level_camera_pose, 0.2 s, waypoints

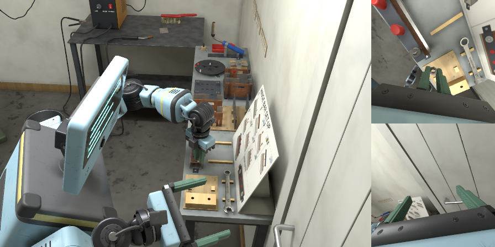R 60 567 449, 92 7 39, 36 29 -89, 110. L 64 912 956, 0 100 -1, 67 -1 -74, 16. Base. Camera 1827, 1 61 79, 100 -1 0
R515642362592507539536529411110 L516728489500600499567499426016 B500500500

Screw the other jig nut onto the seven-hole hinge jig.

L515725495500600500584500445000
